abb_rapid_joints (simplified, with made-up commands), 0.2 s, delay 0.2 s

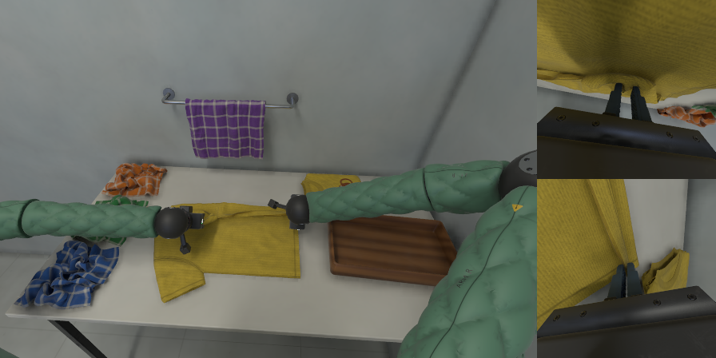R joints 128 40 -145 121 -131 46 9, 785 -237 23, 64 0 -77, 77 0 64, 5. L joints 90 46 -98 128 39 -80 90, 729 117 31, 71 0 -71, 0 100 0, 17. Torso joints 481. Base. Camera 106 -162 745, 77 3 -64, 5 -100 2
T_ROB_R: MoveAbsJ [127.6,40.5,-145.4,121.3,-131.2,45.6,9.5], v10, fine, tool0;
T_ROB_R: g_MoveTo 5.1;
T_ROB_L: MoveAbsJ [89.9,45.7,-98.4,128.1,39.0,-80.2,89.9], v10, fine, tool0;
T_ROB_L: g_MoveTo 17.1;
Set_torso [480.6];
Set_base [0.0,0.0,0.0];

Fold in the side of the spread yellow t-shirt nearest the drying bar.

T_ROB_R: MoveAbsJ [127.3,42.7,-142.7,122.4,-126.0,48.2,4.0], v60, fine, tool0;
T_ROB_R: g_MoveTo 23.2;
T_ROB_L: MoveAbsJ [90.4,46.0,-98.1,129.7,41.5,-81.5,90.0], v60, fine, tool0;
T_ROB_L: g_MoveTo 34.9;
